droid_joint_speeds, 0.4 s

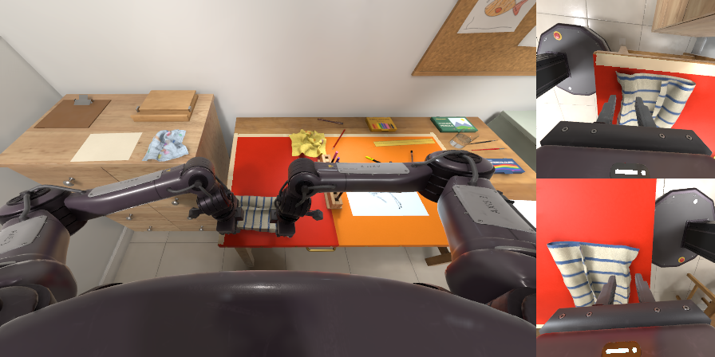R joints 70 31 -97 116 -73 -24 80, 335 -37 796, 3 14 -99, -100 -1 -3, 34. L joints 55 46 -79 119 -79 -28 67, 343 109 795, 3 -14 -99, 100 1 3, 34. Torso joints 710. Base. Head 0 56. Camera 126 1 1409, 56 0 -83, 0 -100 0

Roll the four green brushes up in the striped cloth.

[-0.02, -0.02, -0.12, -0.09, 0.15, -0.05, -0.10, 0.69, 0.08, 0.00, -0.24, -0.08, 0.23, -0.02, -0.10, 0.69, -0.001, 0.000, 0.000, 0.000, 0.00, 0.00]
